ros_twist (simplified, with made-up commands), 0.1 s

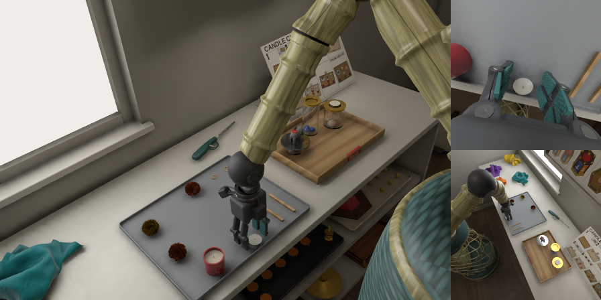R 563 -20 30, -1 0 -100, 3 -100 0, 57. Base. Camera 4 439 876, 64 -46 -61, -63 -77 -8

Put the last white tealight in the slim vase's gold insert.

twist: {linear: {x: 0.000, y: 0.000, z: 0.000}, angular: {x: 0.00, y: 0.00, z: 0.00}}
gripper: {position: 0.032}
cmd_vel: {linear: {x: 0.000, y: 0.000}, angular: {z: 0.00}}
